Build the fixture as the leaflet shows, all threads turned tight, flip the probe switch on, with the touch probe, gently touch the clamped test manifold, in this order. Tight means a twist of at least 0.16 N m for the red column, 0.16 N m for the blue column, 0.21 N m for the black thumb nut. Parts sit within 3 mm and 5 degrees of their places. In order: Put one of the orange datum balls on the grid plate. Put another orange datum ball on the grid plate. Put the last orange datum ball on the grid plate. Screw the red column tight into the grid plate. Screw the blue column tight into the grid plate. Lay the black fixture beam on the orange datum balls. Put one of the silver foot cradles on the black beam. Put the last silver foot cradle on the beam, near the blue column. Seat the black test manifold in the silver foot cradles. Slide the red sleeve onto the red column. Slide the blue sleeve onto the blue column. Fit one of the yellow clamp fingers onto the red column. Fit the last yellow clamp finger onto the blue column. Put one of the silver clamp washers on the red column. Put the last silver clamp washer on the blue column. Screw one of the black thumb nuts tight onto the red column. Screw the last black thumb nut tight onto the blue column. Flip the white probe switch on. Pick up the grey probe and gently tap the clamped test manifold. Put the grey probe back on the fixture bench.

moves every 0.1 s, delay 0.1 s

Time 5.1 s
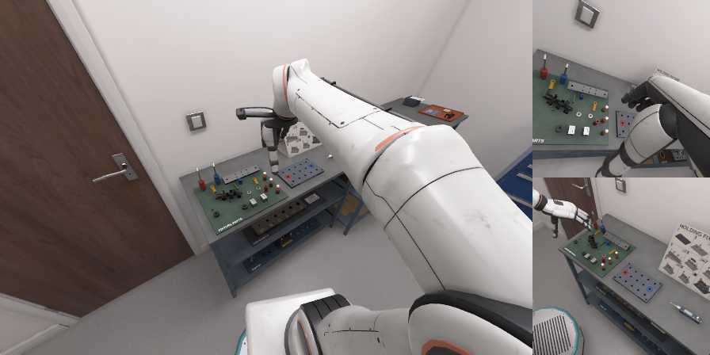C542 R505589381500600501484499599136t521485675i530648677m506649678r482650673l460647646e540534249 E491542

hold
R501500500
Ri501500500m501500500r500485502l500497502
Ri503500500m502500500r501441491l502469509
R500499499m503500500r502416458l509424494
Ri503501500r503428424l511413455
Rr501466433l506444432
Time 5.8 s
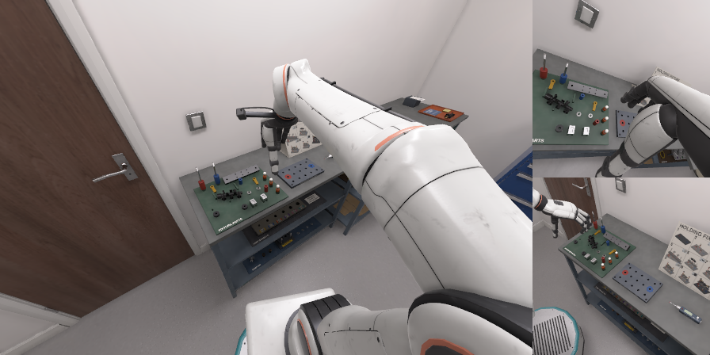C542 R505589381500600500484500599136t521485675i532648677m508649678r483590662l463611655e539534249 E491542

R501500500r501494464l502483451
Rl501501481
Rr501500497l500502494
Rl501502495 B503497504
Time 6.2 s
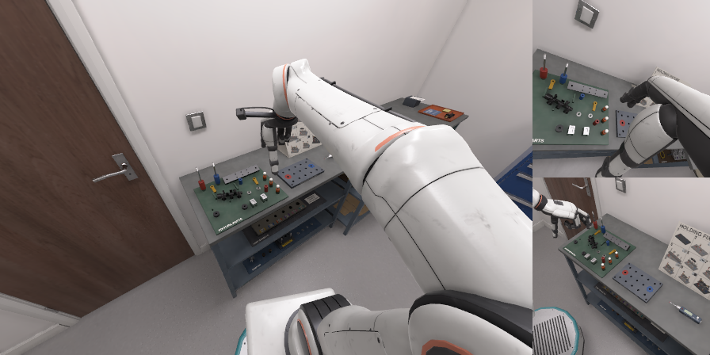C542 R505589381500600501484500599136t521484675i534648677m509649678r485557595l469554590e540534249 E491542

B511491515
Rl501500498 B521483529
Rr500501500 B531475541
B538469551
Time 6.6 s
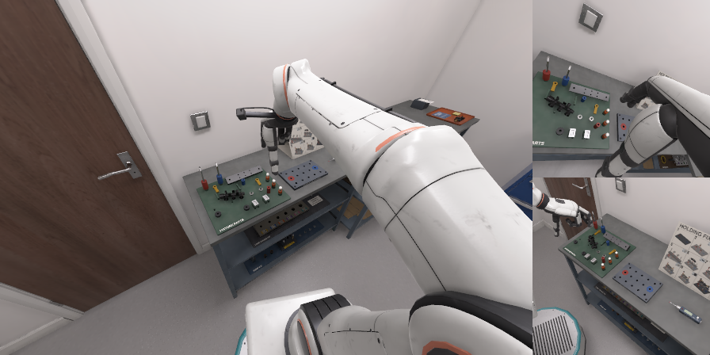C542 R505589382500600501484499599136t521484675i534648677m509649678r486556594l470556585e541534252 E491542

B544465559
B547463563
B548463563
B545464561
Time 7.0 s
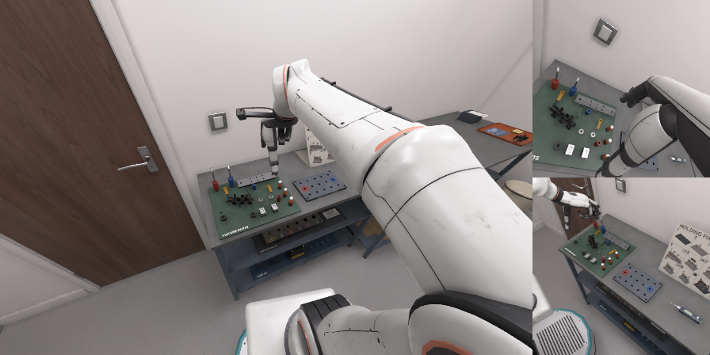C542 R505589381500600501484499599136t521484675i534648677m509649678r486557594l470555585e541534252 E491542

B540468555
B533474545
B524481532
B513489518
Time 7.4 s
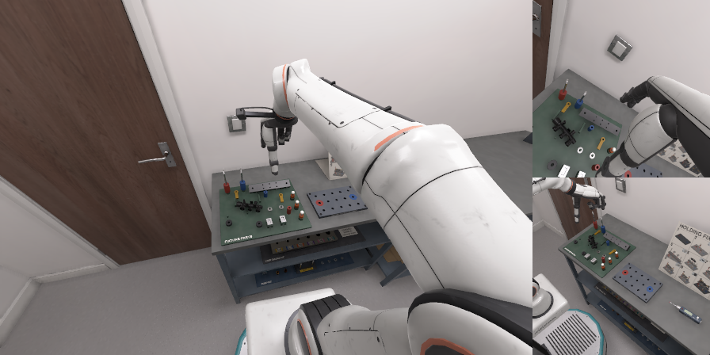C542 R505589381500600500484500599136t521484675i534648677m509649678r486557594l470555585e540534250 E491542

hold
hold
hold
hold
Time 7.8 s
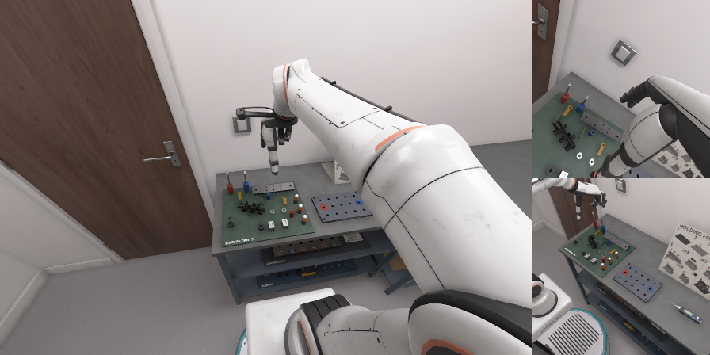C542 R505589381500600500484500599136t521484675i534648677m509649678r486557594l470555585e540534249 E491542

E499500
E484502
E458506
E434509
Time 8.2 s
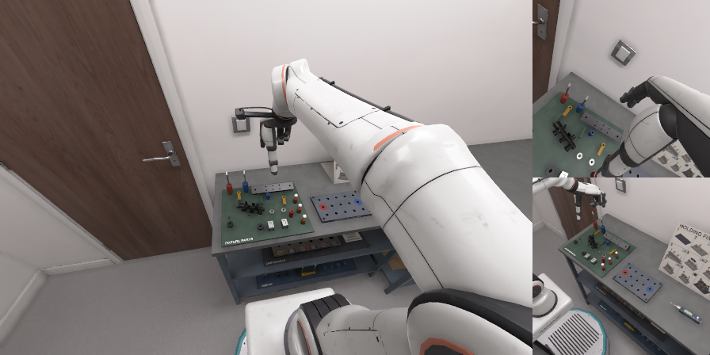C542 R503589381500600500483500598136t521484675i534648677m509649678r486557594l470555585e539534250 E490542

E428510
E444508
hold
hold
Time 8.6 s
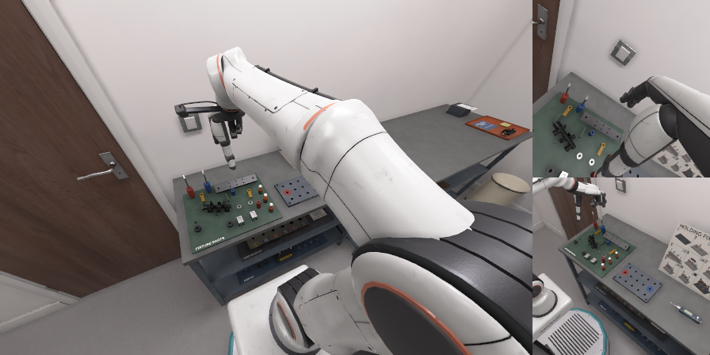C544 R462588377500600501457500590136t521484675i534648677m509649678r486557594l470555585e532533259 E474544

hold
hold
hold
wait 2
R501502500e500503500
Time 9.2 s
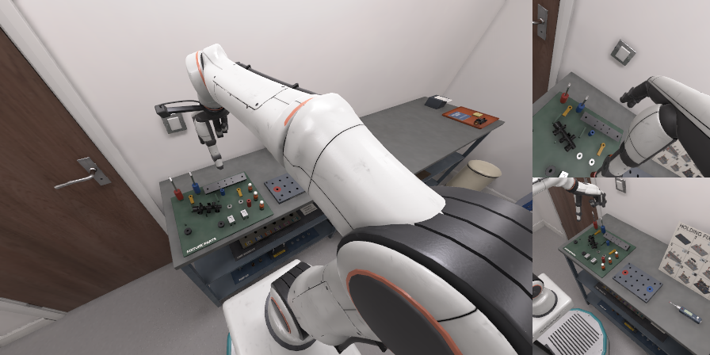C545 R455588375500600501452500588136t521484675i534648677m509649678r486557594l470555585e531533261 E472545

R501509500e500509500
R501514500e500515500
R500512500e500514500
R500506500e500507500
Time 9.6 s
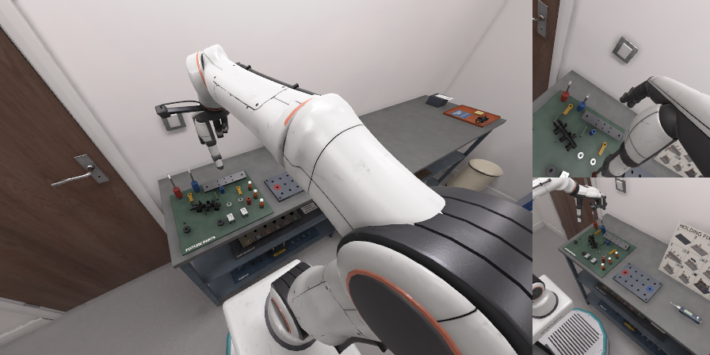C545 R455588375500600500452500588136t521484675i534648677m509649678r486557594l470555585e531532261 E472545

hold
hold
hold
hold
R510506499500496500500t500505501i500495501m500495500
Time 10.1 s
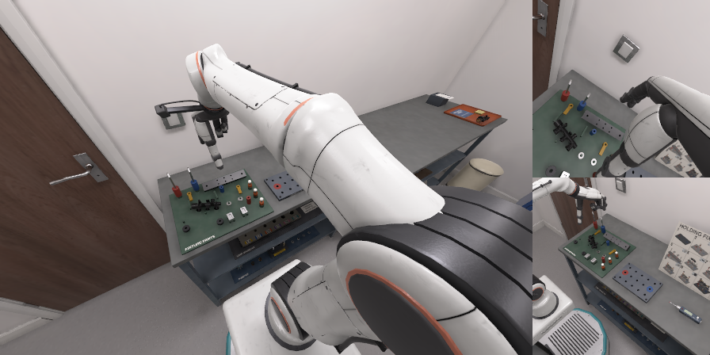C545 R455588375500600501452500588136t521484675i534648677m509649678r486557594l470555585e531533261 E472545

R520514498500491500500t500510502i500489501m500489500
R529522497500487500500t500512501i500489500m500488500
R535527496500484500500t500513500m500488500
R538529496500483501500t500510500i500494499m500488500
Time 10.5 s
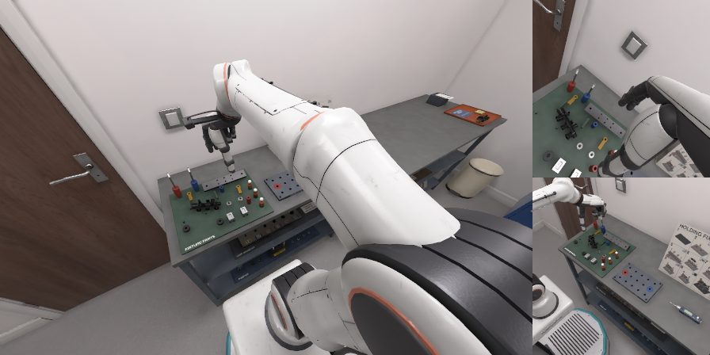C545 R466597373500600501437500577117t522498677i534635678m509636678r486557594l470555585e530534255 E472545

R538529496500482500500t500511500i500489500m500488500
R538530496499482499500t500512500i500488500m500488500
R537530496499482499500t500511500i500489500m500488500
R536531497499483500500t500510500i500489500m500488500
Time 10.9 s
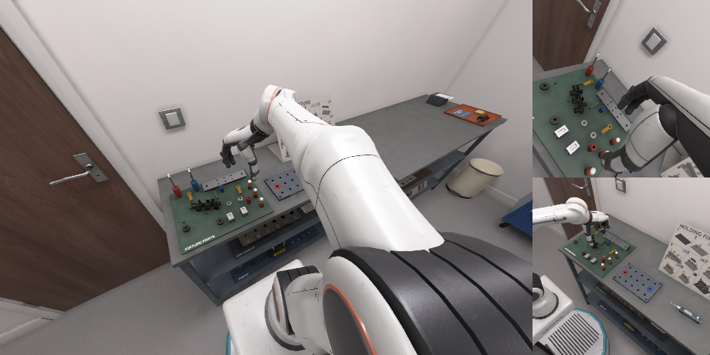C545 R481608372500600501420499560092t522510677i534624678m509623678r486557594l470555585e526534254 E472545

R536533496499483499500t500510500i500488500m500488500
R530537497498486499500t500509500i500488500m500488500
R522540497498489499500t500509500i500488500m500488500
R513538498499493498500t500509500i500488500m500488500
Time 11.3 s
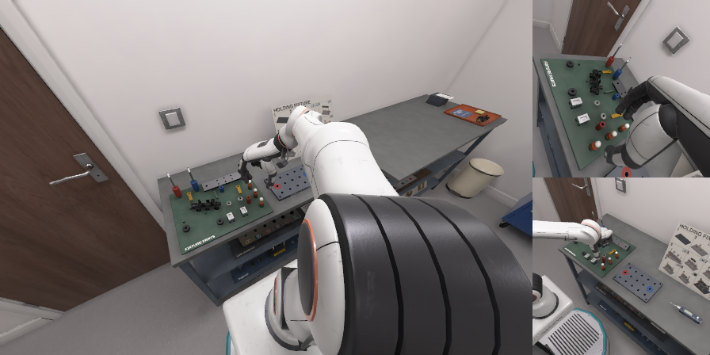C545 R495624371499600501408498540065t522522677i534609678m509607678r486557594l470555585e521532261 E472545

R506531499t500510500i500488500m500488500
R502517499t500510500i500489500m500495500
R500505499t500511500i500494500m500495500
Rt500502499
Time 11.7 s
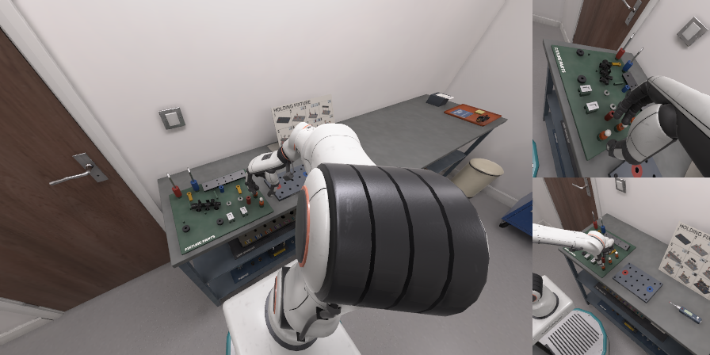C545 R497635370500600500407500536040t522533677i534594678m509595678r486557594l470555585e521531268 E472545

R501499500500500500500t500509498i499494499m500492498r500500497l500500498
R501500500t500503500i500499500m500499500r500500501l501500500
Rt500506499i500497499m500498499r500500499l500500499
R500502499t500498501i500503500m500503501r500500502l500500501
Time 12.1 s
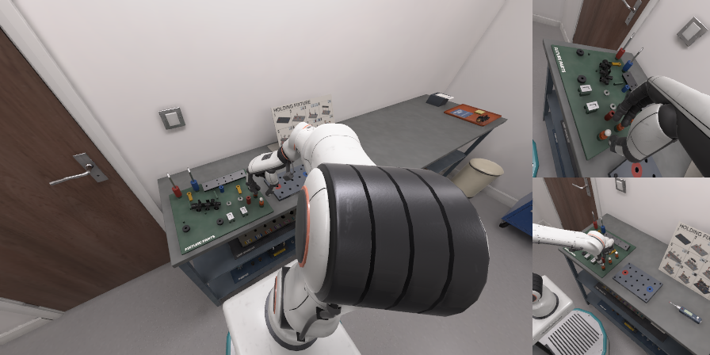C545 R497635370500600500407500536029t522541676i533591678m509591677r486557593l470555584e521531268 E472545

R500511499t500499500i500502500
R499521499
R499527499
R500527499
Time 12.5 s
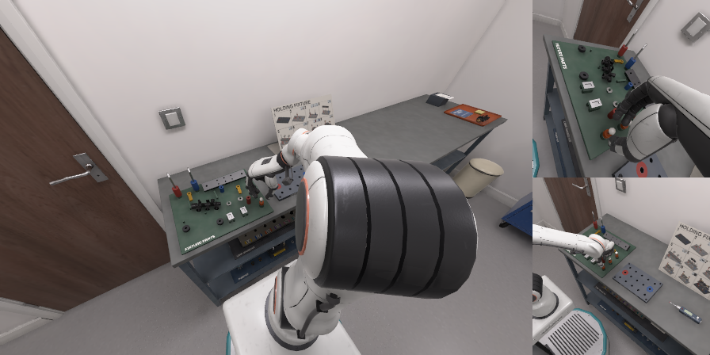C545 R497641370500600499407500536031t522540676i533593678m509592678r486557594l469555585e521531271 E472545

R500524500
R500520499
R500511499
hold
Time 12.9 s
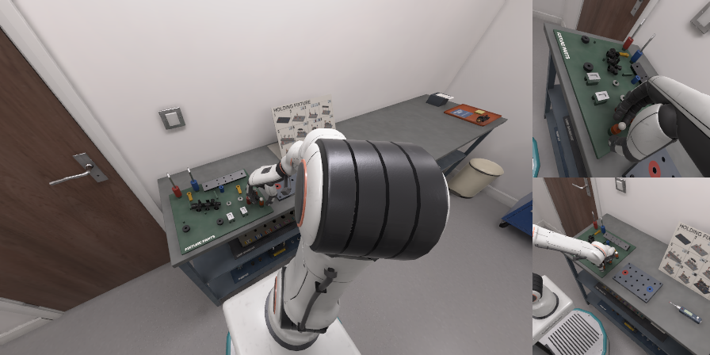C545 R497651370500600499407500536031t522540676i533593678m509593678r486557594l469555585e522531277 E472545

hold
Rt500502500i500498500m500497500
Rt500504500i500496500m500495500
hold
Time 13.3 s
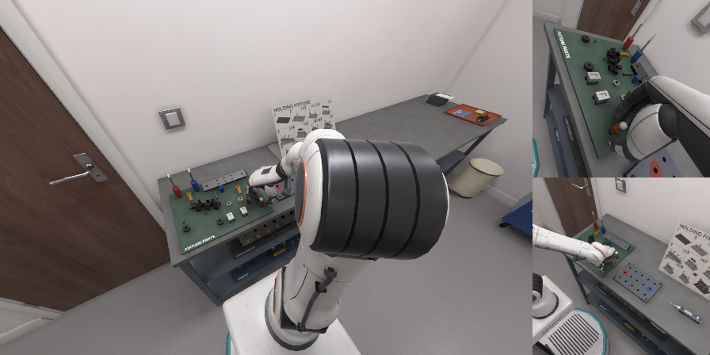C545 R497651370500600500407500536028t522542676i533591678m509590678r486557594l469555585e522531277 E472545

Rt500503500i500496500m500495500
Rt500503500i500496500m500495500
Ri500496500m500495500
Rt499503500i500496500m500495500
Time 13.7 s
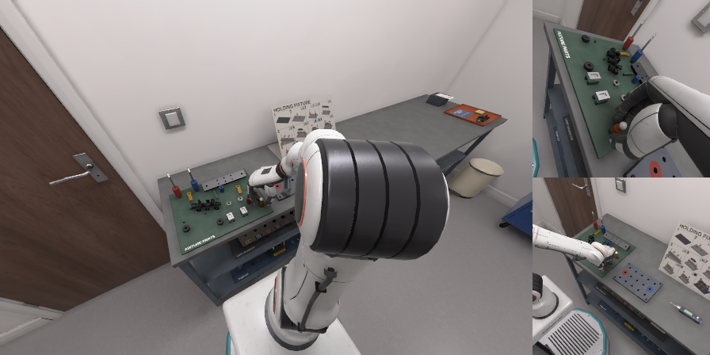C545 R497651370500600500407500536019t522545676i533587678m509585678r486557594l469555585e522531277 E472545

Rt499503500i500496500m500495500
Rt500503500i500496500m500500499
R501500500t500503500i500495500m500500499
Rt500499500i500495500
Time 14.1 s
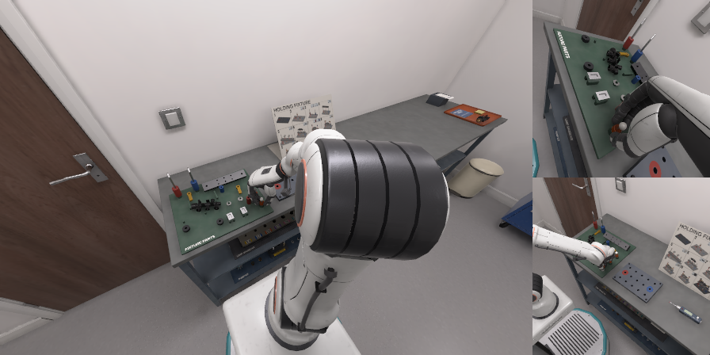C545 R497651370500600500407500536013t521548676i534582678m509583678r486557594l469555585e522531277 E472545

Rt500502499i500499499m500497499r500500499
Rt501508498i499497498m500494498r500500496l501501497
Rt501514496i498495497m500493497l501501496
Rt501510498i499496499m500495499r500500496
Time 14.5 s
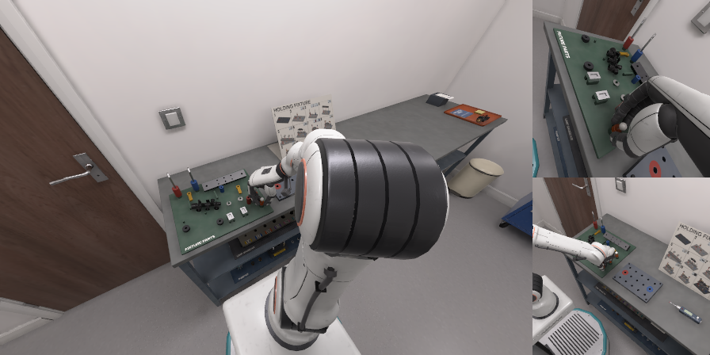C545 R497651370500600500407500536011t521549676i534581678m509581677r486557592l470556583e522531277 E472545

Rt501508498r500500496l501501496
Rr500500496
Rm500495498r500501496l501501497
Rr500501496l500501497
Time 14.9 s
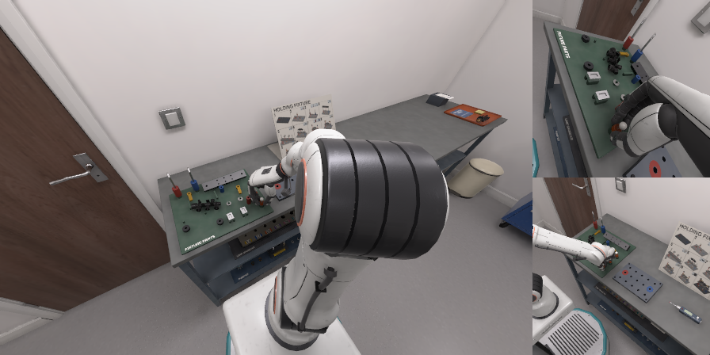C545 R497651370500600500407500536011t522549676i534581678m509581678r486557586l470557578e522531277 E472545

R500498499
R500489499r500501496l500501497
R502480501500501500500
R509479506500505500500r499501497l500501497
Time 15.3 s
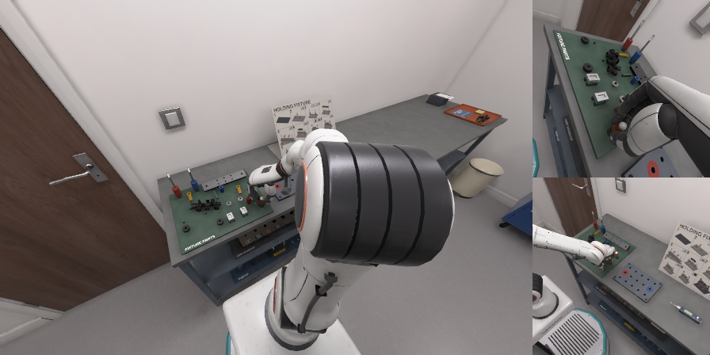C545 R497647370500600500407500537011t522549676i534581678m509581678r486558582l469559574e522531274 E472545

R518486513500510500500t500509497i499495498r499502498
R525493518500515500500t501510497m499494497
R529499520500518499500t501512496i498494497m499494497r500502499
R530501520500519499500
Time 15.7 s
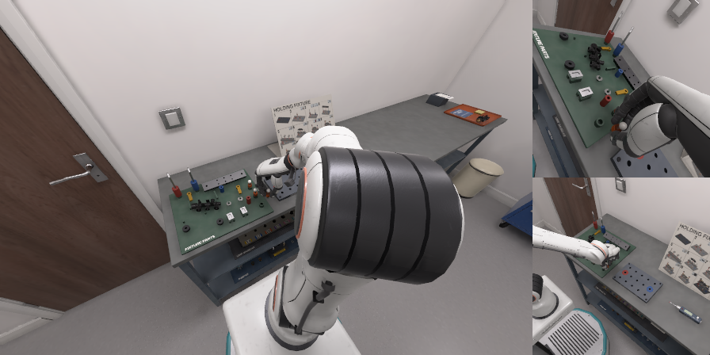C545 R506643376500600500415500552010t522550676i534581678m509581678r486560580l469559573e522531273 E472545

R530501521500519499500t501513497i498493498m500493498
R530501521501519499500
R530502521501518498500
R530501521501518498500
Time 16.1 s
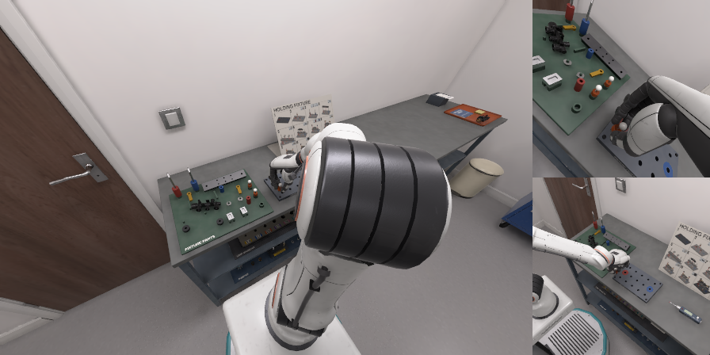C545 R519644385500600499433500574010t522550676i533581678m509580678r486561580l469559572e522531276 E472545

R529501520501518498500
R522507515501514498500
R514512510501509498500
R506509504
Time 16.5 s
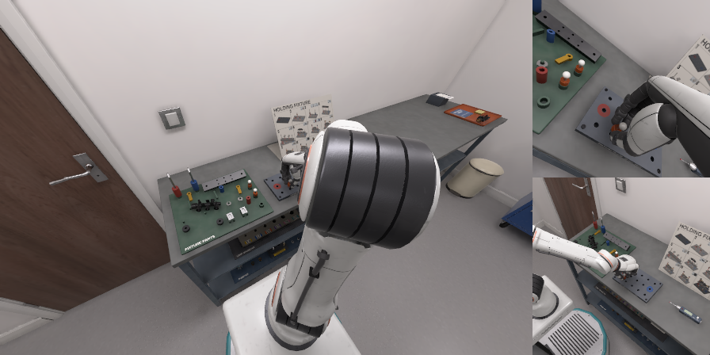C545 R530646393501600499452501588010t522550677i533581678m509580678r486561580l469559572e523531280 E472545

R501503501501501499500
hold
Rt500513496m500493497
R500499499
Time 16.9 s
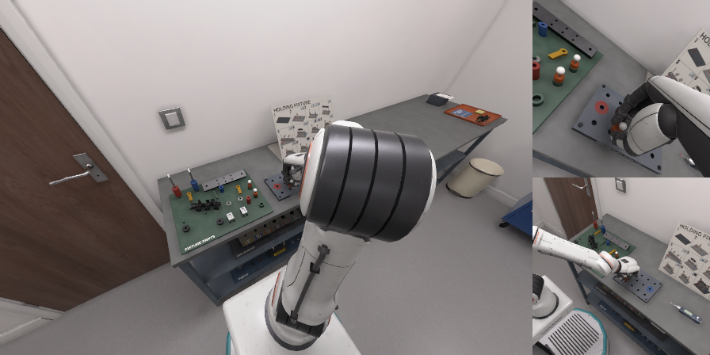C545 R531648394501600499454501589010t522550677i533581678m509580678r486561580l469559572e524532282 E472545

hold
R500499499
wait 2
R499503499500500498500
R498506500499500496500
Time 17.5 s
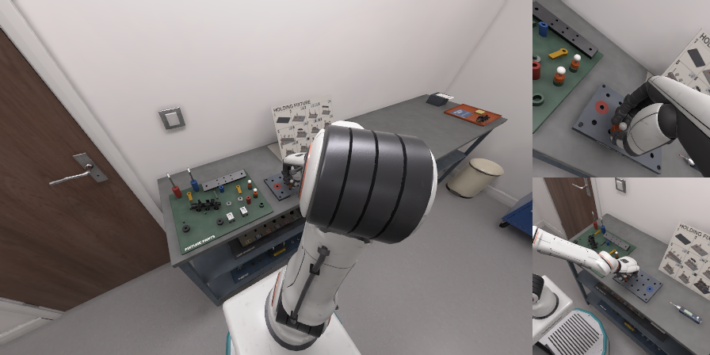C545 R531649394503600500454502589010t522550676i533581678m509580678r486561580l469559572e524532282 E472545

R498506500
R500505500
R500503499
hold
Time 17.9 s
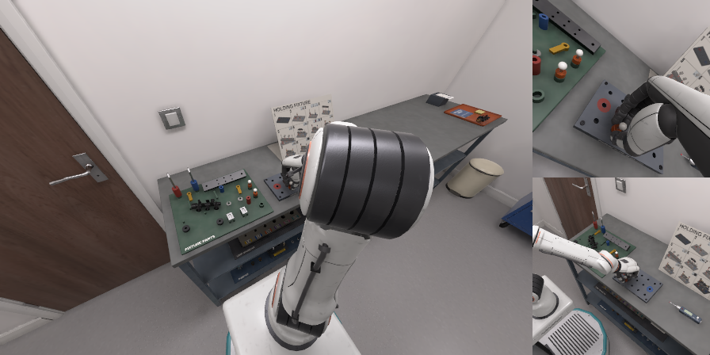C545 R530651394505600499454504589010t522550676i533581678m509580678r486561580l469559572e524532283 E472545

hold
R500503499
R500506499
hold
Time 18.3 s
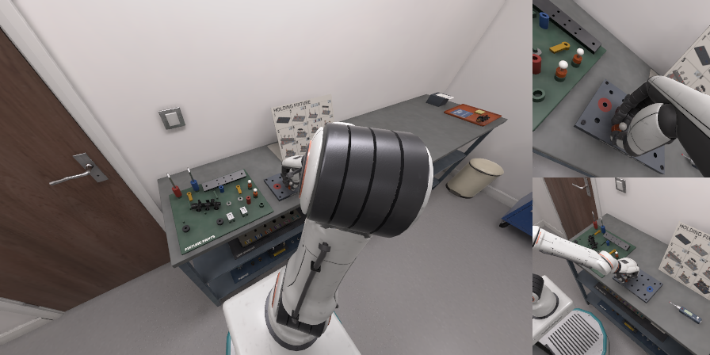C545 R530653394505600499454503589010t522550676i533581678m509580678r486561580l469559572e524532284 E472545

R500501500
hold
hold
Rt499510497i499495499m499495498
Rt500503499i500498499m500498499
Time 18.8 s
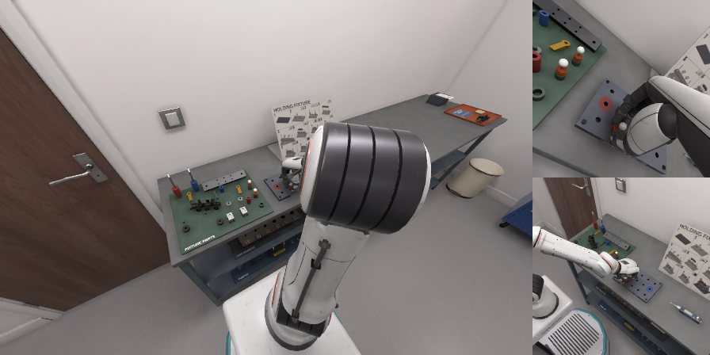C545 R530653394505600499454503589010t522550676i533581678m509580678r486561580l469559572e524532284 E472545

Rt500499500i500501500m500501500
R500497499t500499500
R500488499t500498500i500502500m500502500
R498477499t500498500i500502500m500503500
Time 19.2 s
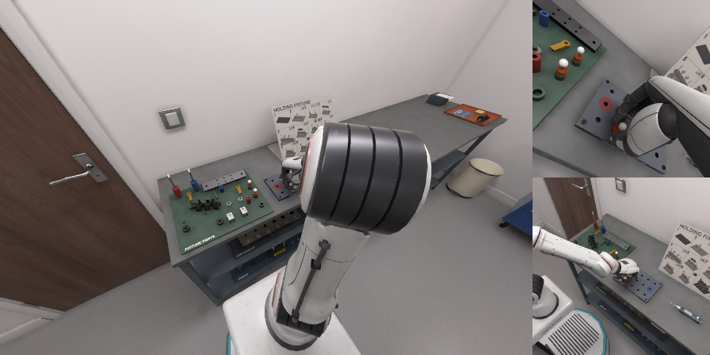C545 R530653394505600499454503589013t522548677i533583678m509582679r486561580l469559572e524532284 E472545

R490469497500496500500t500495500i500506500m500507500r500499502l500499502
R480468495500491501500t500492500i500509500m500510500r500498506l500500504
R471477493499488501500t500494500r500498505l500498504
R465488491499485502500t500497500r500498509l501497508
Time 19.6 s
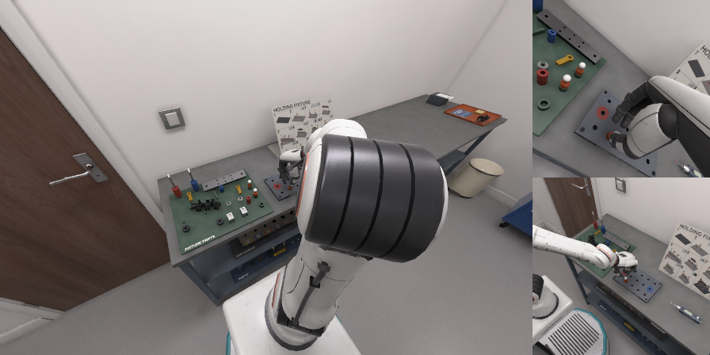C545 R524639392505600500446502584027t521542677i533590678m509590678r486559584l469559575e522531275 E472545

R462497490499483502500
R462499490499483502500m500500499r500499506l500500504
R462500490499484503500r500500503l501500503
R461501490499484503500r500500503
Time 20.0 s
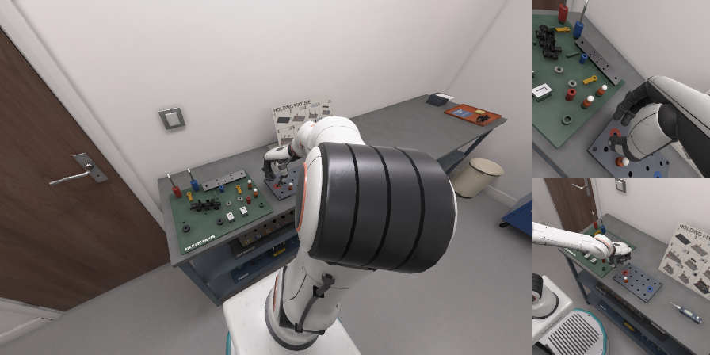C545 R508637388504600500427503569031t521540677i533592678m509592678r486557591l469556582e522531275 E472545

R462501490499484503500
R464501490500484503500l500500501
R474505493500488502500
R484510495500493502500
